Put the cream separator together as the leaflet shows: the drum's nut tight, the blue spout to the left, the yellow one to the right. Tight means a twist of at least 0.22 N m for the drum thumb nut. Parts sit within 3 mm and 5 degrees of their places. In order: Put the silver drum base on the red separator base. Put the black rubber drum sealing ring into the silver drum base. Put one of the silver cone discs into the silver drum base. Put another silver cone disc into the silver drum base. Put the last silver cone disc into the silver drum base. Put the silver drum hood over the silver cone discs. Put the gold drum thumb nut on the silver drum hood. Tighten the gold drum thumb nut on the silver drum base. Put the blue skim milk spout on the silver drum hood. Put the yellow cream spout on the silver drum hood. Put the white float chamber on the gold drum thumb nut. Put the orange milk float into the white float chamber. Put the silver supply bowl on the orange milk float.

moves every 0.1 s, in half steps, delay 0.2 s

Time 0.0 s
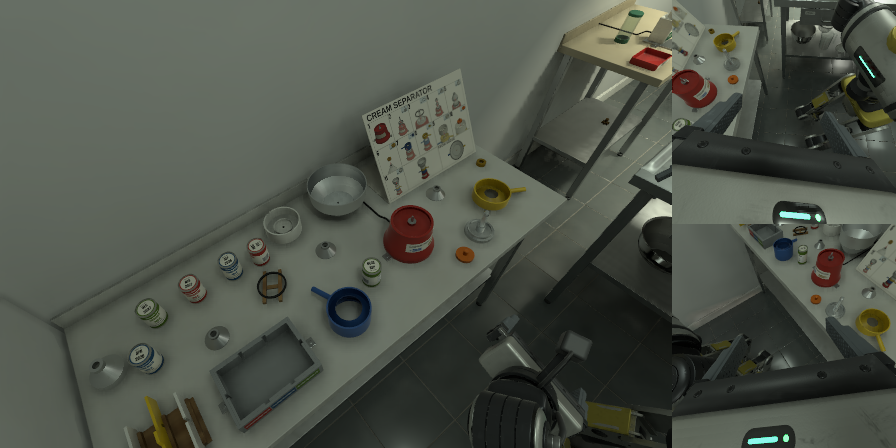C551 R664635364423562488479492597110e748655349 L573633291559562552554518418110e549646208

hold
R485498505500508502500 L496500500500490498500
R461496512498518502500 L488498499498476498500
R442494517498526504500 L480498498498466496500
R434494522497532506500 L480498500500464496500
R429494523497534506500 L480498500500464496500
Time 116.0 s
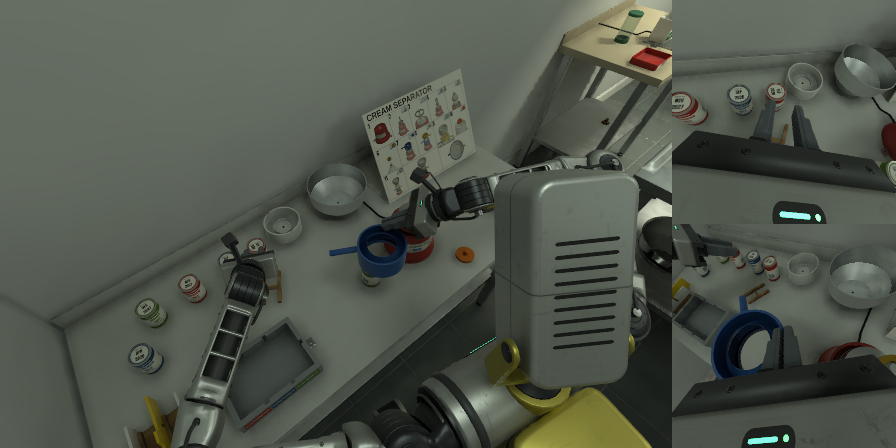C551 R524662379424563516522501598003e636636385 L444675370482557580598500522024e447644254

R533458553500464500500
R537460556500464500500
R537466556500466500500
R535474556502468500500
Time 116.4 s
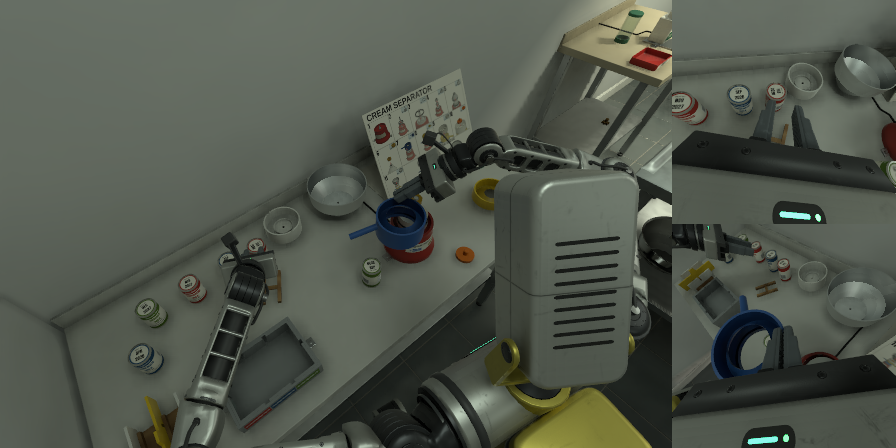C551 R532652391423563495494500600003e642641384 L444675370482557580598500522024e447644254

R528488545502472500500
R516508526500480500500
R507516511500490500500
hold
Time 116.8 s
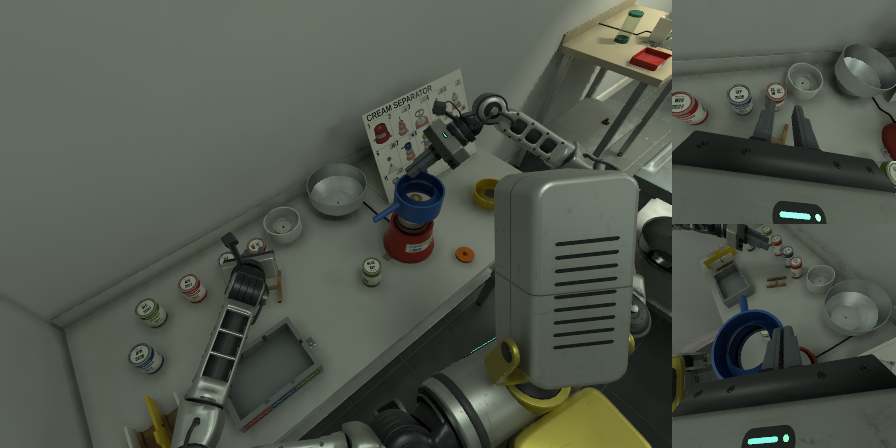C551 R540646403426563477470500595003e638643386 L444675370482557580598500522024e447644254

hold
hold
hold
hold
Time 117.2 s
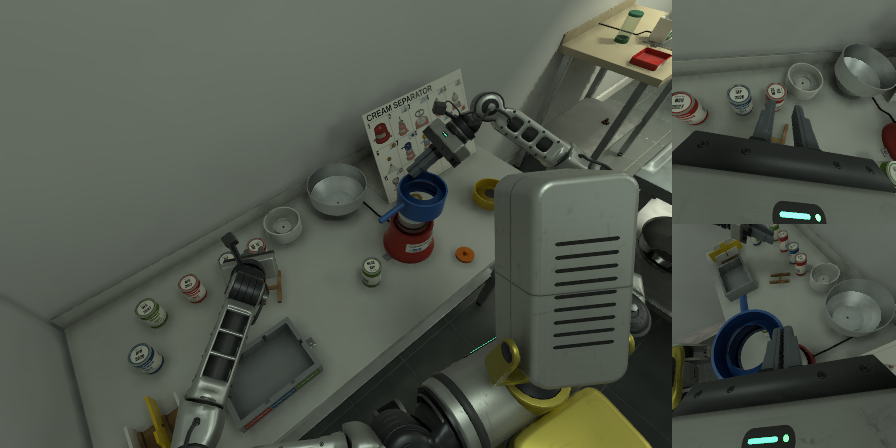C551 R541648404427563474466500594003e637644386 L444675370482557580598500522024e447644254

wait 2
R498502522498494500500
R496506542496490500500
R496510544496492500500
R497512534498494500500
R498518524498494502500
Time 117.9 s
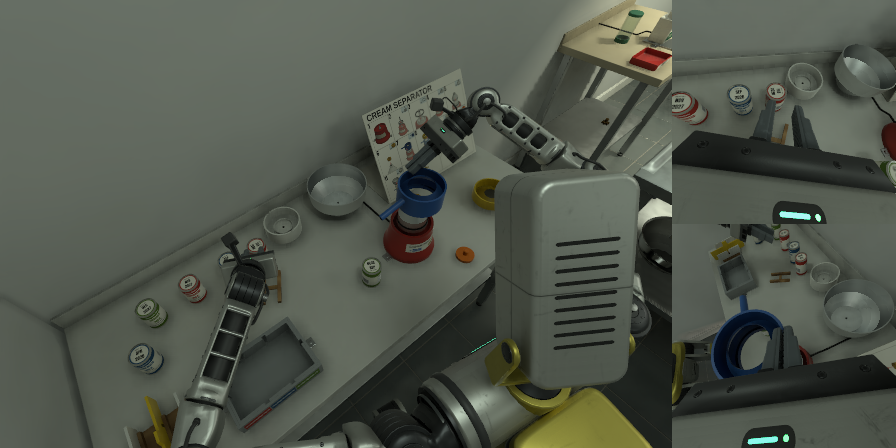C551 R541648408428563471463501593003e633644387 L444675370482557580598500522024e447644254

R498528516498496500500
R499540508
R502552502
R502558500
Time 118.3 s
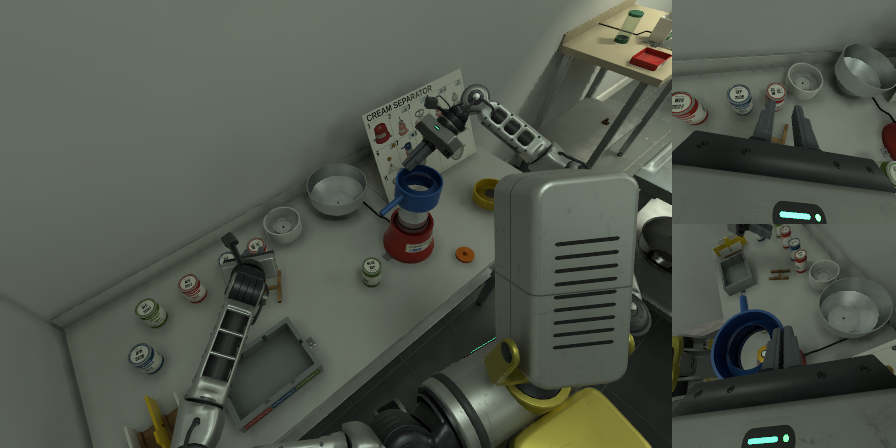C551 R540653415430562466458502591003e628646388 L444675370482557580598500522024e447644254

R500560498
R500556500
R500550500
R500540498e510514501
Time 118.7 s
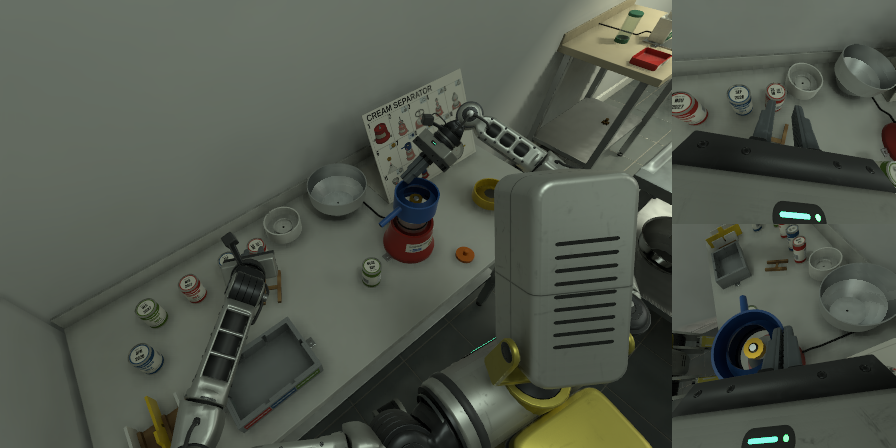C551 R540665415430562466458503591003e630652389 L444675370482557580598500522024e447644254

R502528500e508506499
R502520500
R500518500
R500514500
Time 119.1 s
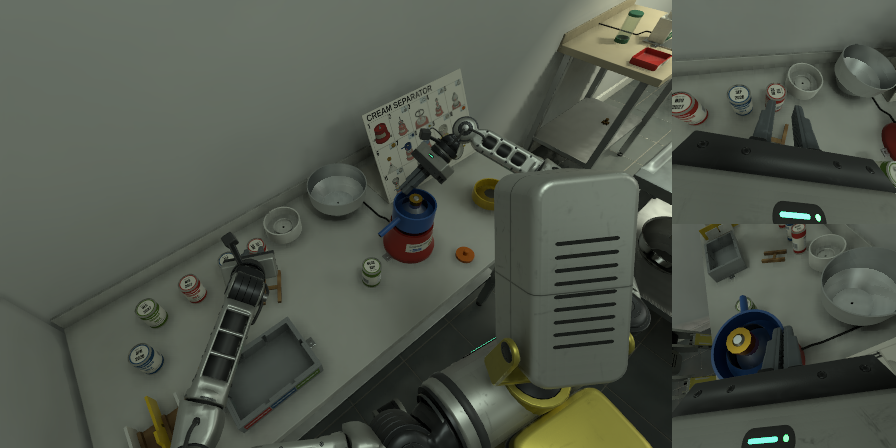C551 R540675415430562466458502591003e632656388 L444675370482557580598500522024e447644254

R500512500
hold
hold
R500502500500500500514
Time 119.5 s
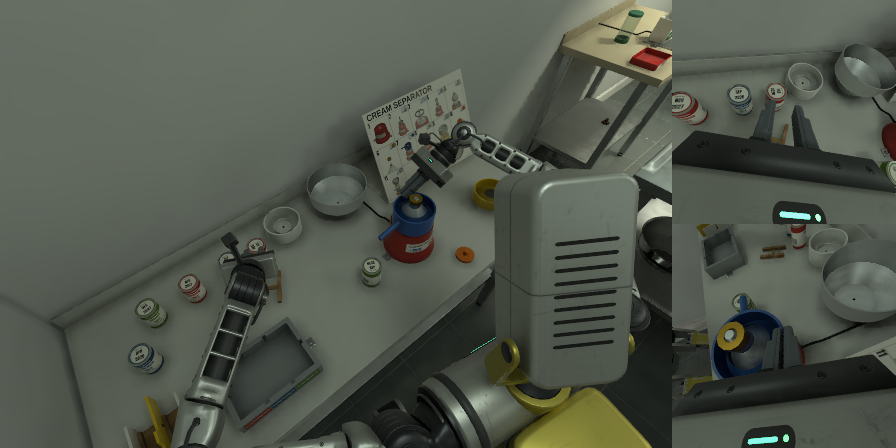C551 R540678415430562466458503591003e633657388 L444675370482557580598500522024e447644254

R500502500500500500511
hold
hold
hold
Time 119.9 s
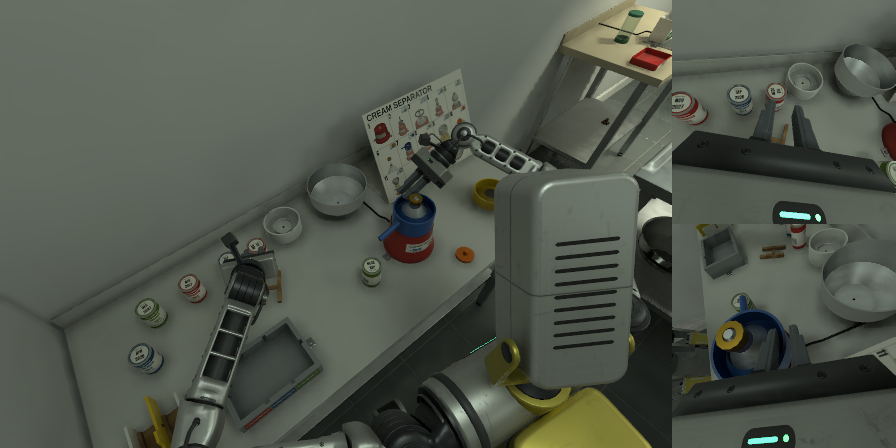C551 R540678415430562466458502591014e633657388 L444675370482557580598500522024e447644254

hold
R500476500500504500500 L506506519
R504456502500508500500 L514514542500498500500
R519466512500520500500 L522520560500494500500
R535486517500532500500 L527524573502492500500
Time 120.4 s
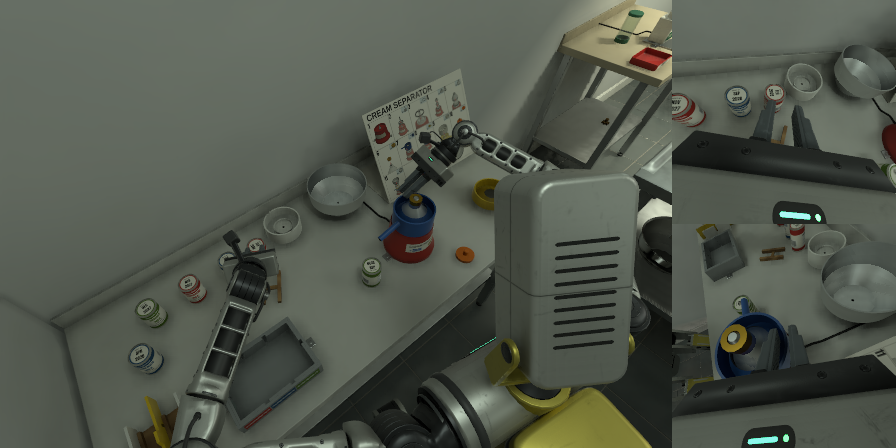C551 R540675415429562467460502592014e633657388 L445676373482557580598500522024e447644255

R542498520500536502500 L530526581502492500500e507486591
R542504520500536502500 L530526583502494500500e513492594
R542510520500536500500 L530526583502494500500e519500594
R542512520500536500500 L530526581502492500500e525504593
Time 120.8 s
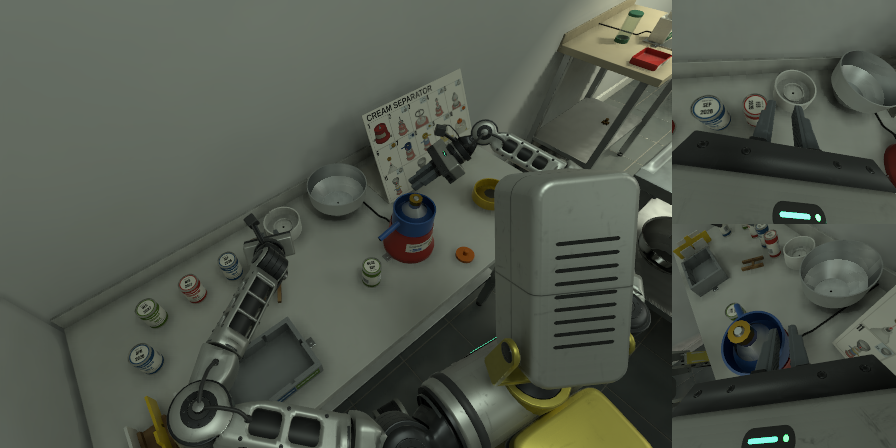C551 R547672419423562485482502598014e644655385 L450681389478556579596500527024e448641273

R542514522500536500500 L530526581502492500500
R542514522500536500500 L530526581502492500500
R542514520502536500500 L527524575502494502500
R542514518502536500500 L524520567502494502500
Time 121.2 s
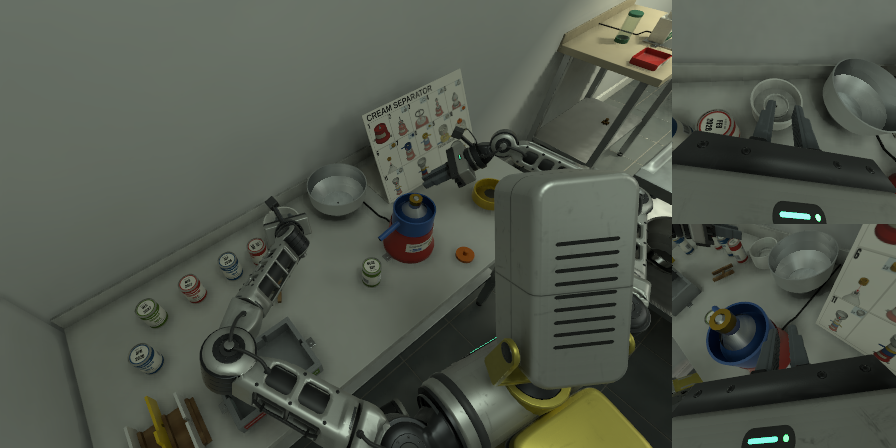C551 R557675424422562507511502599014e656655380 L457687408473556579595500532024e453642294

R542516518500536500500 L517516552
R542516520500536500500 L513512537500496500500
R544518520500536500500 L506506519
R544518520500536500500
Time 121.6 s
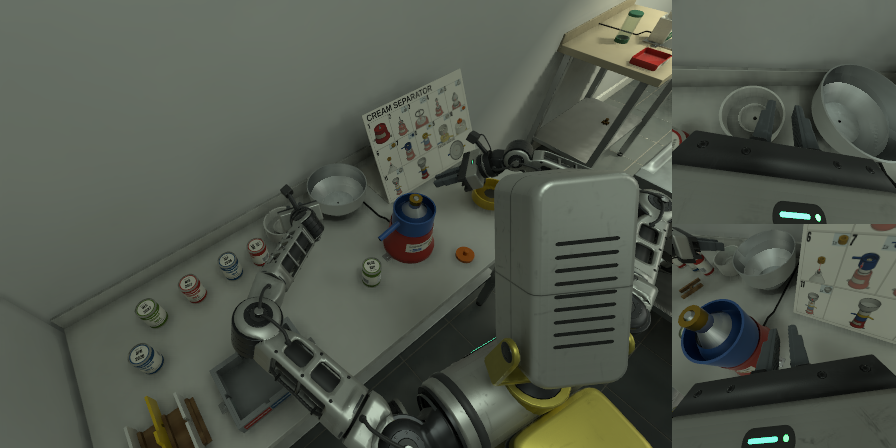C551 R566678428427562529538501593014e665655373 L462692421470555578593500536024e461646309

R544518518500536500500
R544516518500536500500
R546516518500536500500
R546518518500536500500
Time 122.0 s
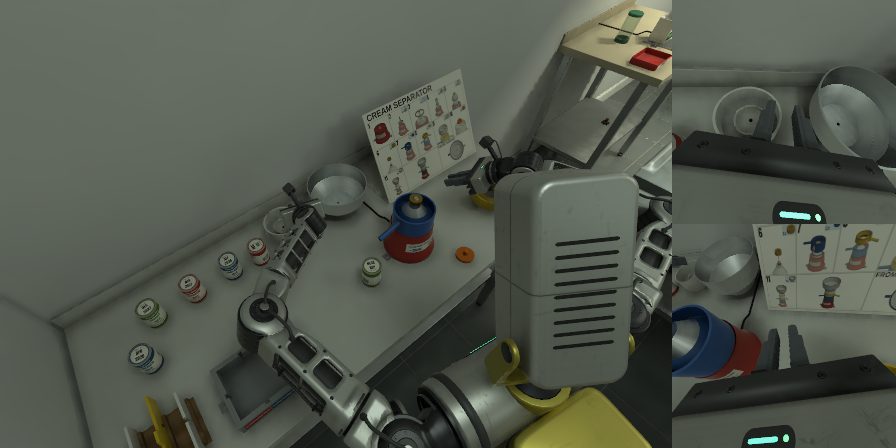C551 R576682432437561548562501579014e671655368 L463692423469555578593500537024e463647311

R546518518502536500500
R547518516502536500500
R547520516500538500500
R547518516500538500500
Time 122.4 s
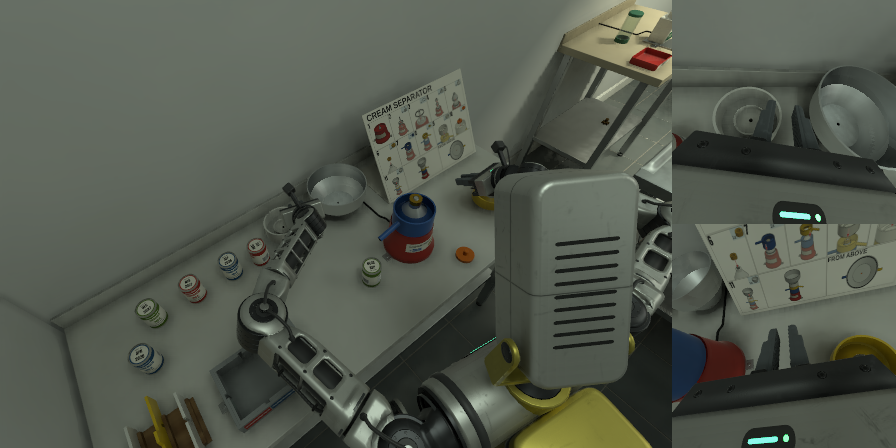C551 R587686436453561564581501559014e674656365 L463692423469555578593500537024e463647311

R547518516500536500500
R547518516500536500500
R545520514500536498500
R539520514500532498500
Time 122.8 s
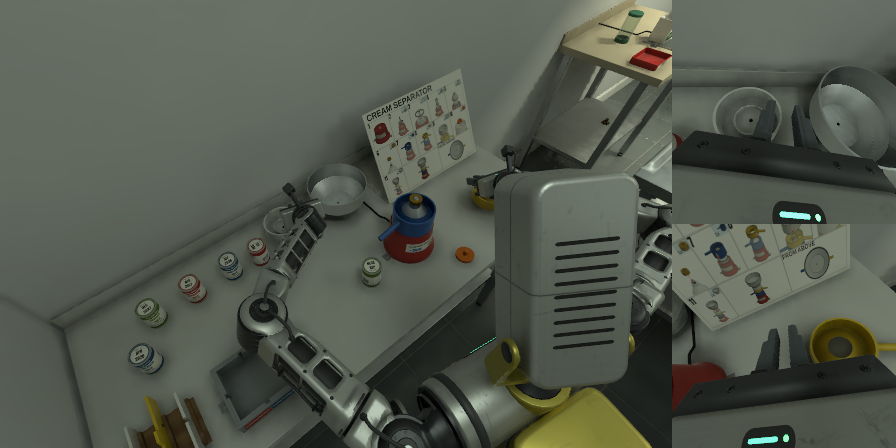C551 R597690440472560575594501534014e675657364 L463692423469555578593500537024e463647311

R527518511500522500500e495498508
R515516507500514500500e495496506
R508508503500508500500
hold
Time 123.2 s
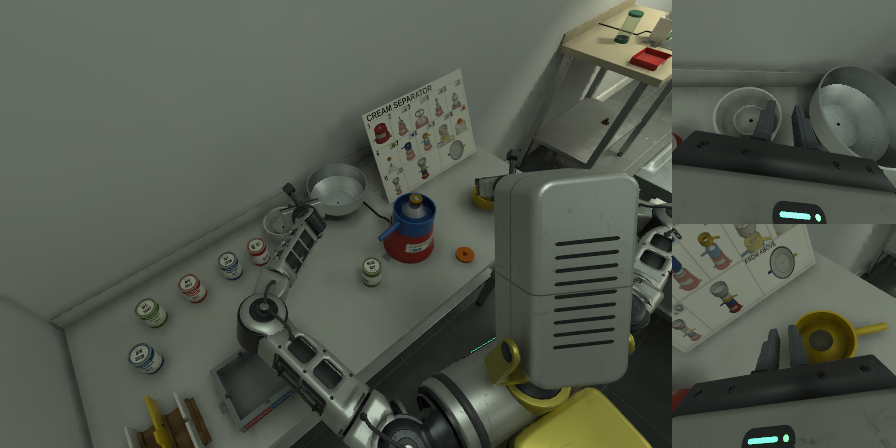C551 R605694443489560579599500514014e674657365 L463692423469555578593500537024e463646311

hold
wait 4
R500500500500500500507
hold
hold
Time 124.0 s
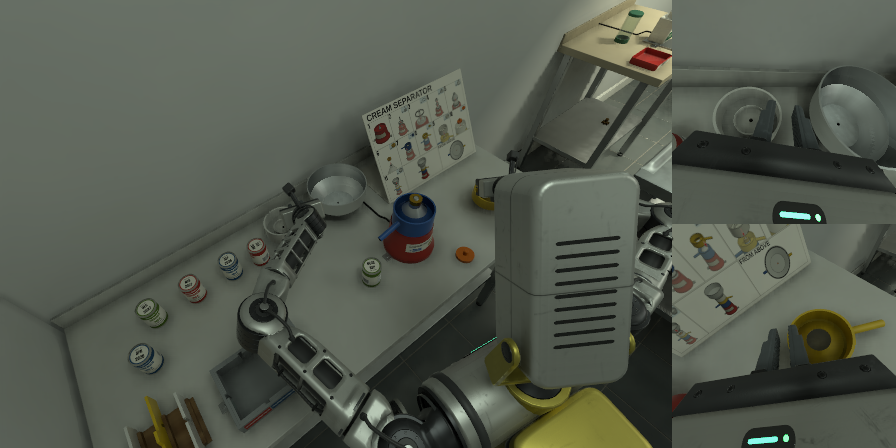C551 R605695443491560579599500512014e674657365 L463692423469555578593500537024e463646311

hold
R499510506
R496530516
R496546520
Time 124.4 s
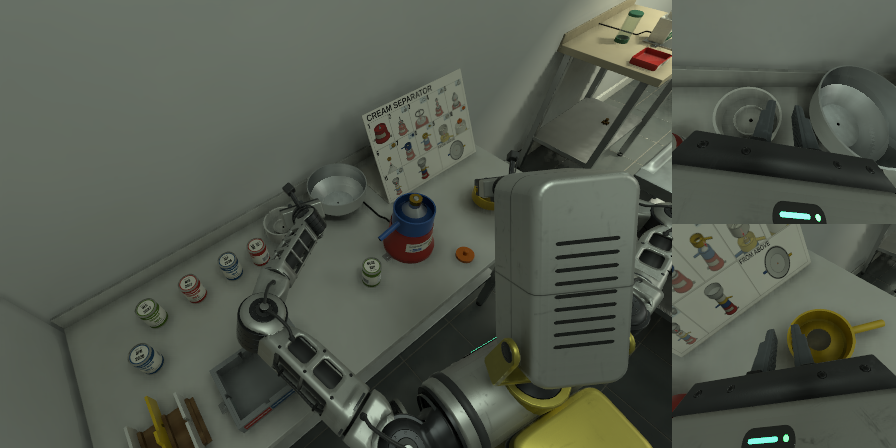C551 R605695443491560579599500512021e674657365 L463692423469555578593500537024e463646311

R497554514 L500500502
R499550506502500498500
R500540502
R500524500500500500500
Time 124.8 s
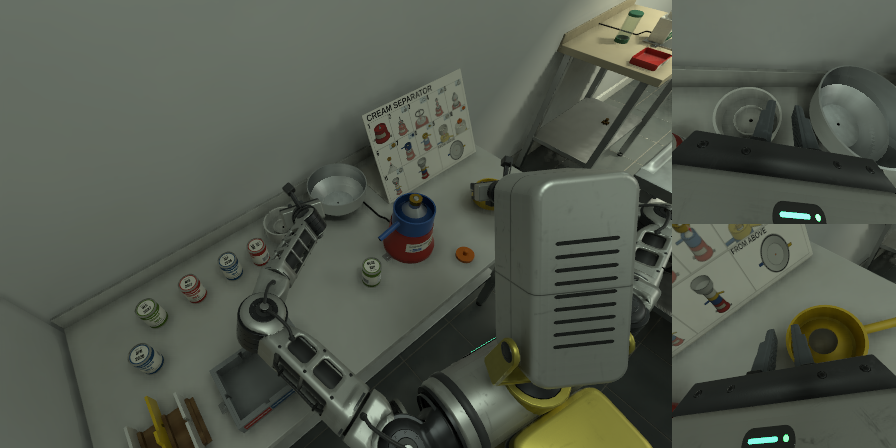C551 R604704446491561579599500512021e672659368 L463692423469555578593500537024e463646311

R500510500
hold
hold
R500500500500500500479
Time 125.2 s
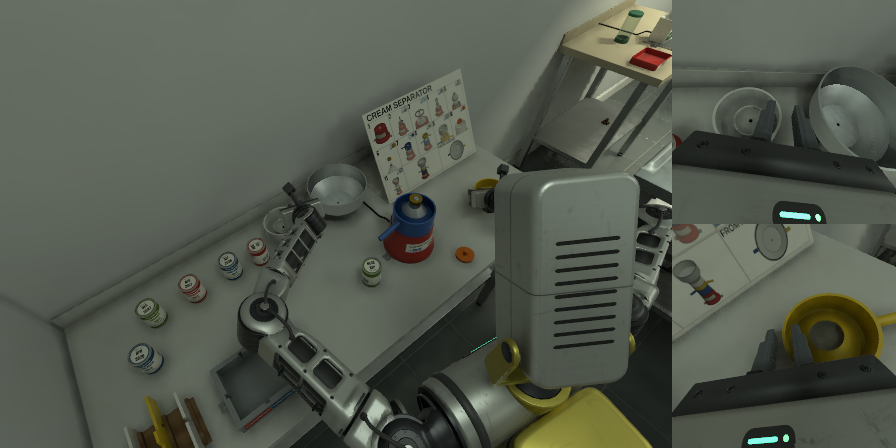C551 R604710446491560579599500512021e671661368 L463692423469555578593500537024e463646311

hold
hold
hold
R500496500
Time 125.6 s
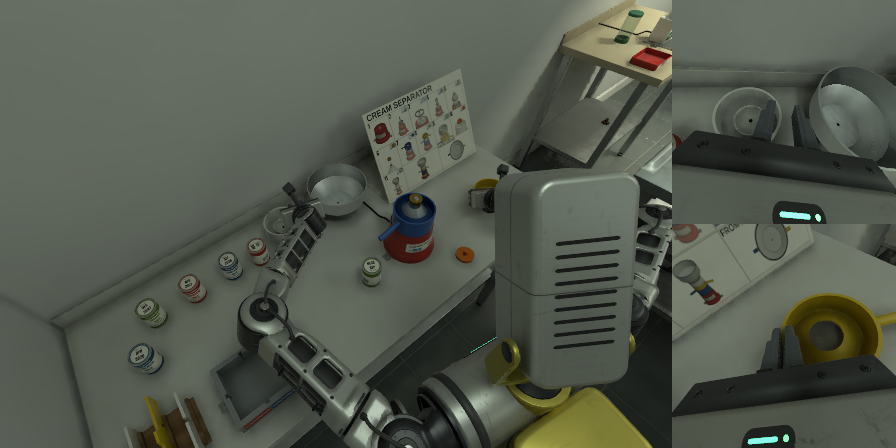C551 R604710446491560579599500512005e671661368 L463692423469555578593500537024e463646311

R500474498500498500500
R500444498500496500500
R492418495500492500500
R483404490500486500500
R473400483500484500500
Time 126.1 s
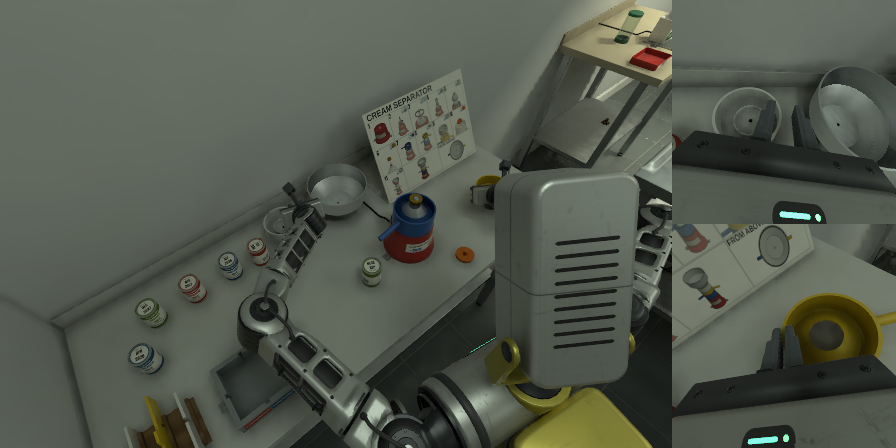C551 R604704446490560579599500513005e672659367 L463692423469555578593500537024e463646311

R462402476500484500500
R449410467500484500500e487476513 Le500502500
R439420460500484500500e478474520
R432430455500486500500
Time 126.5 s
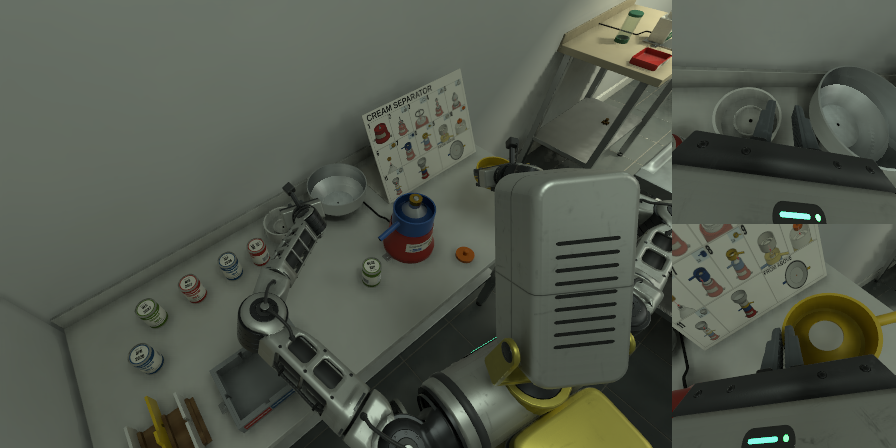C551 R599682442481560577597500524005e673656366 L463692423469555578593500537024e463646311

R424440451500486500500
R419450446500484500500
R417458444502484500500
R415464444502484500500
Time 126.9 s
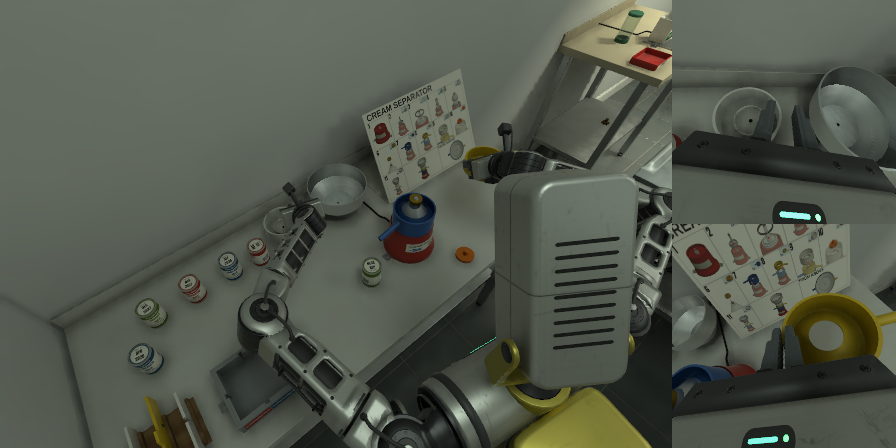C551 R584667432472560575594501535005e667650372 L463692423469555578593500537024e463647311

R413470442500484500500e439470532
R413474442500484500500e433470530
R413476442500486500500e429470527
R415480444500490500500e421470525
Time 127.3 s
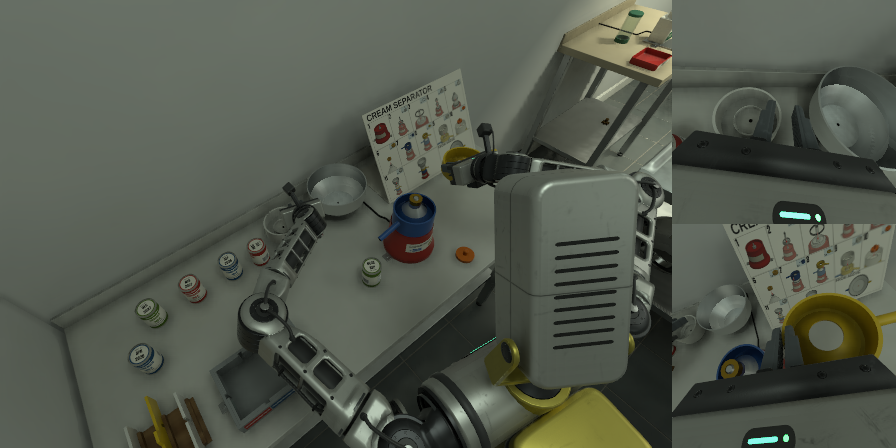C551 R565658420463560571589500546005e654645380 L463692423469555578593500537024e463647311

R417484444e414472522
R423490446e412474516
R430498451e419478508
R449512465
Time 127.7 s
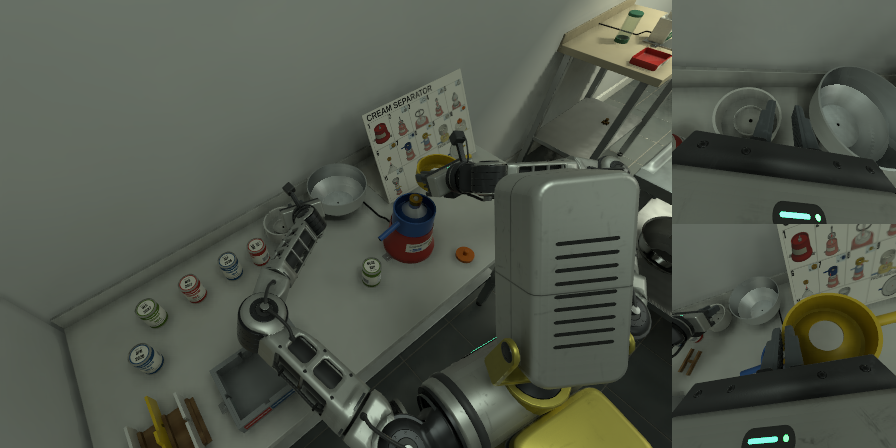C551 R546654407458560568585500552005e637639385 L463692423469555578593500537024e463647311

R472522481
R489516493
R496506498
hold
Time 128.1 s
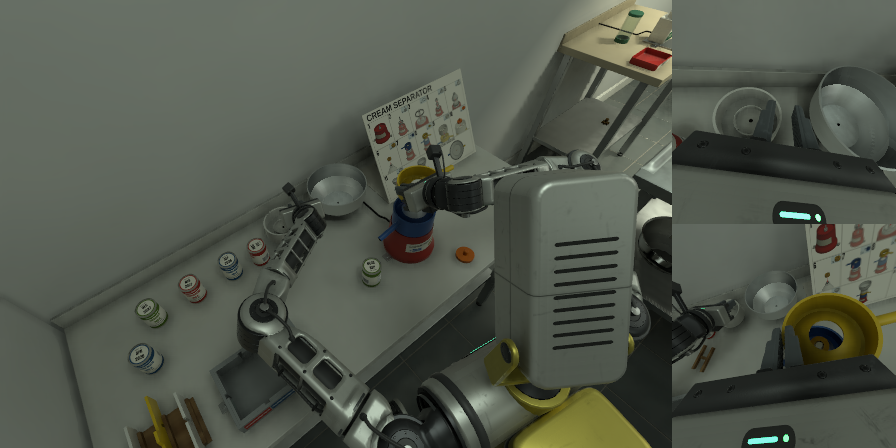C551 R534656399458560568585500552005e624636387 L463692423469555578593500537024e463647311

hold
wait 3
R502506500
R502514500
R500530500
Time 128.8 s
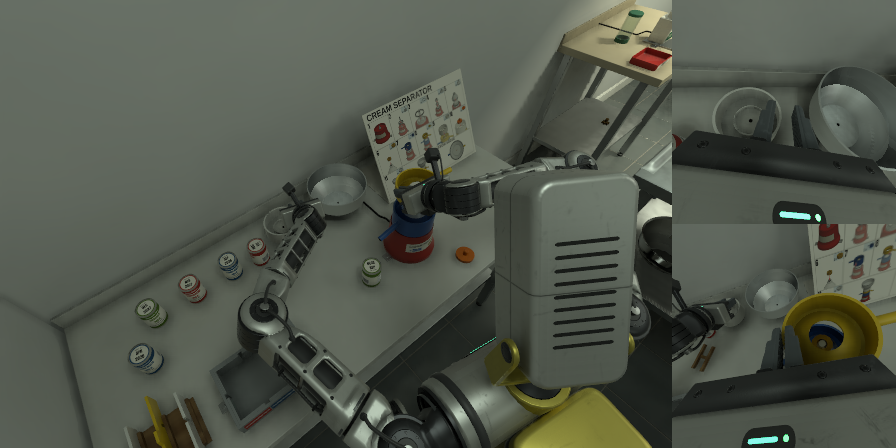C551 R534657399458560568585500553005e623637387 L463692423469555578593500537024e463647311

R500544500
R500546500
R500540500
R500530498
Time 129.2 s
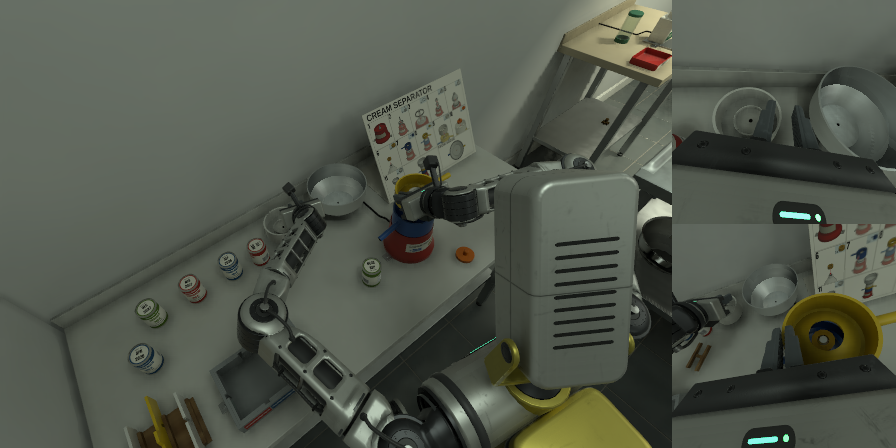C551 R534663399458560568585500552005e624640388 L463692423469555578593500537024e463647311

R500518498
R500514500
R500512500
hold
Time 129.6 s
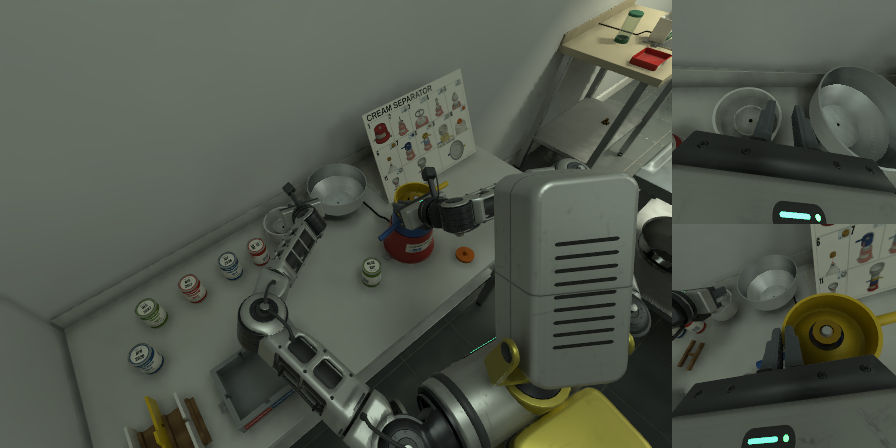C551 R534670399458560568585500552005e624644388 L463692423469555578593500537024e463647311

hold
R500500500
hold
R500500500500500500515
R500500500500500500513
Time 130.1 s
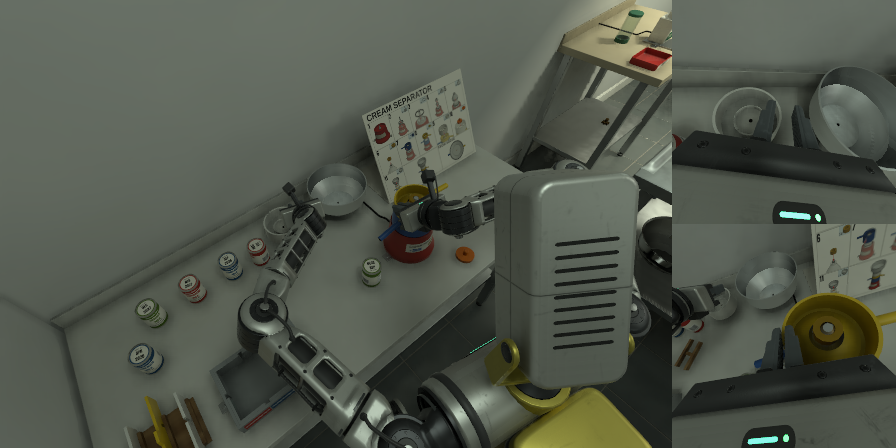C551 R534672399458560568585500553005e624645389 L463692423469555578593500537024e463647311

hold
hold
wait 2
R500476500e496480496 L497520510502500500500
R506450501 L492540519
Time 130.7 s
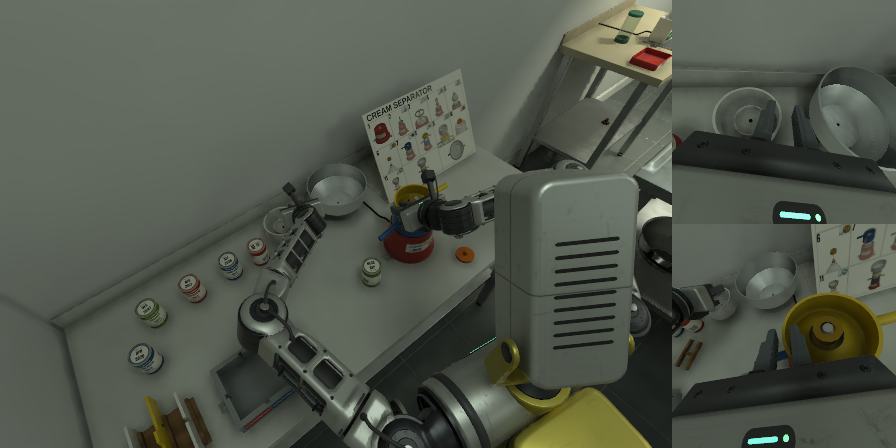C551 R534672399458560568585500552018e624645389 L463692423469555578593500537024e463647311

R536444503502502500500 L492552517e514528521
R571450509 L497552512e511528513
R589458510500502500500 L500544504e507522509
R595466511500504500500 L500532500e504516504
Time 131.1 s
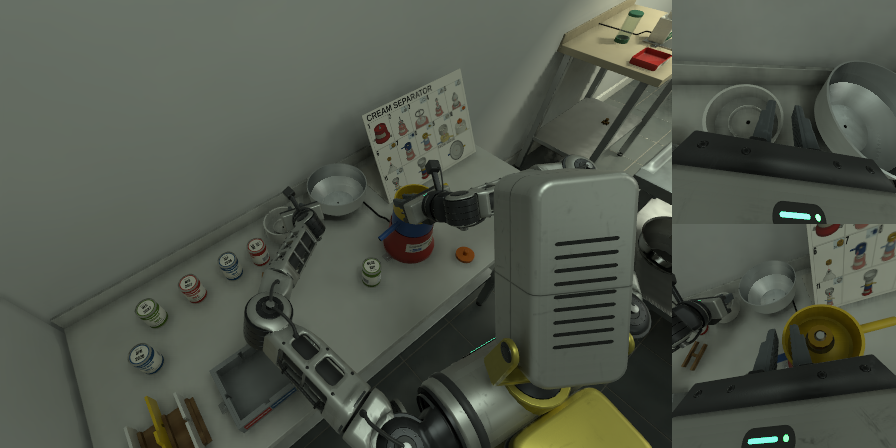C551 R537663399458560569586500552018e627640387 L462700426469554578593500537024e465651314

R597470511502504500500 L500516500
R599474511 L500506500
R599474511500504500500
R599474511500504500500
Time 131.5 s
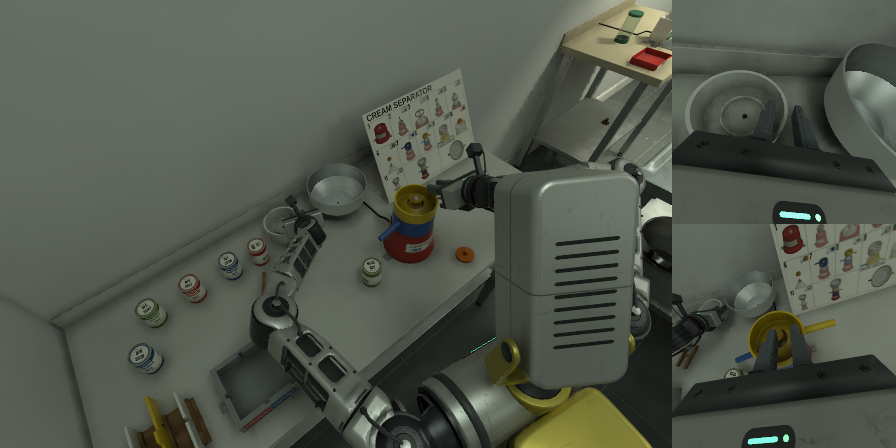C551 R558655401460559570587500550018e648640382 L461707426469554578593500537024e466655316

R597476511502502500500
R599478511502504500500
R599478511
R597478511500502500500
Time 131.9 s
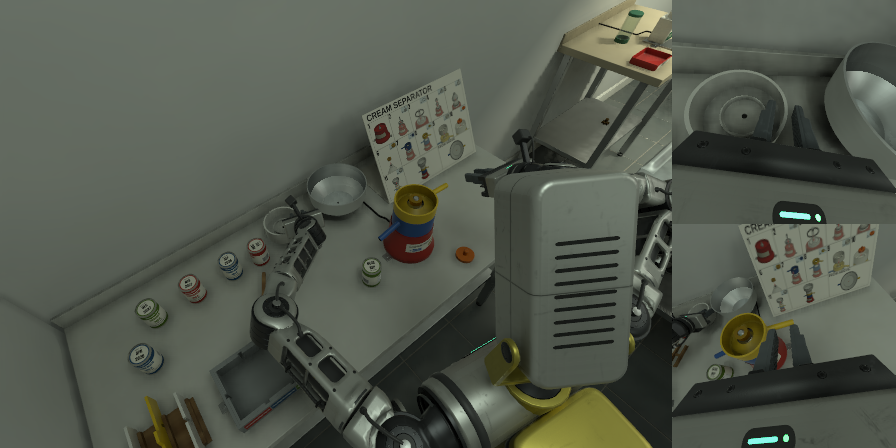C551 R580649404461558571587500548018e669645370 L461707426469554578593500537024e466655316

R593480511500504500500
R583482510
R566486508502502500500
R548490507502502500500
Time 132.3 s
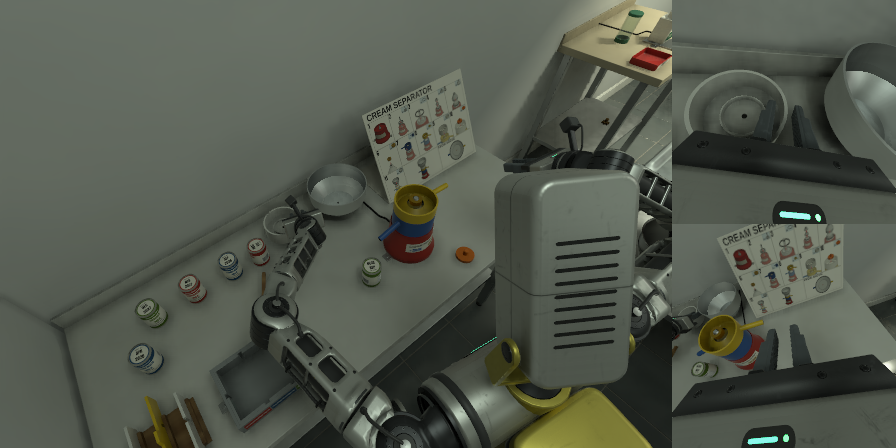C551 R602645406462558572589500546018e683651354 L461707426469554578593500536024e466655316

R526494502
R508498501
hold
hold
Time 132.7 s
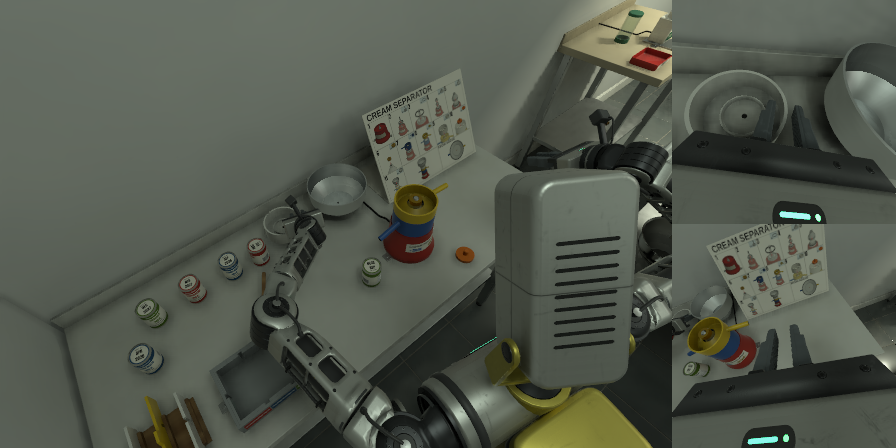C551 R613642407463557573589500546018e687654346 L461707426469554578593500537024e466655316

L500500500500500500476
hold
hold
hold
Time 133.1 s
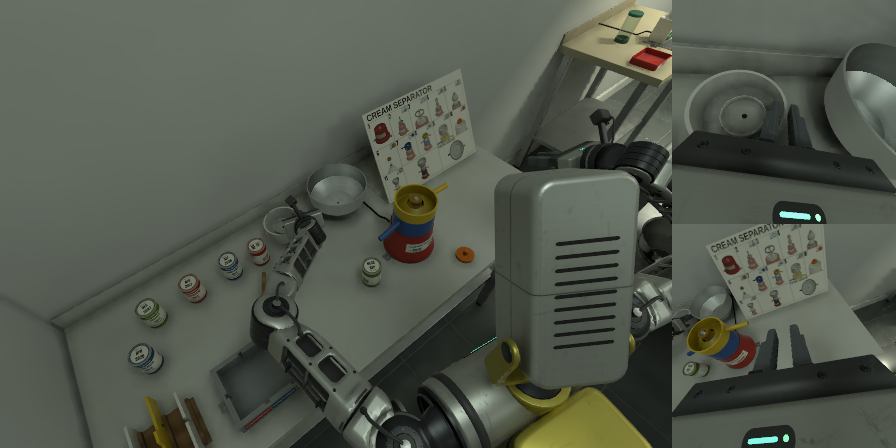C551 R613642407463557573589500545018e687654346 L461707426469554578593500537006e466655316

L500496500
L500474500
L504448500500500500500
L516424498
L529412493
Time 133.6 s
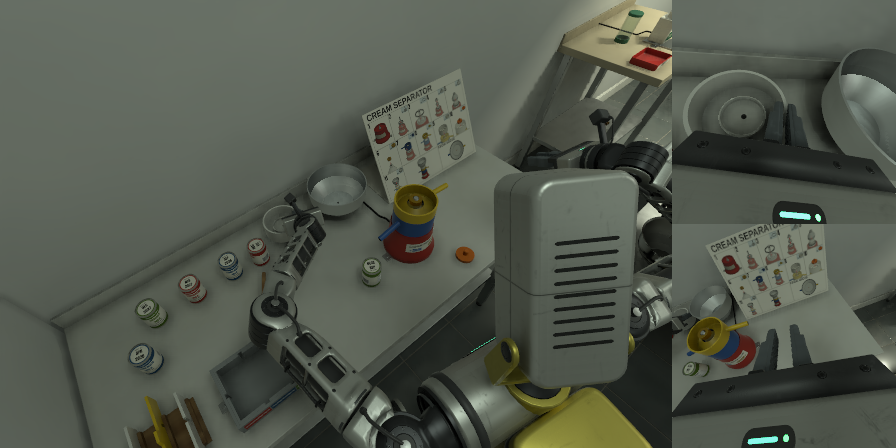C551 R613642407463557573589500545018e687654346 L461703426469554578593500537005e466654315

L545410488e503446494
L557418487500502500500e507448495
L570426487500510500500e507454495
L578434485500518500500e503460488
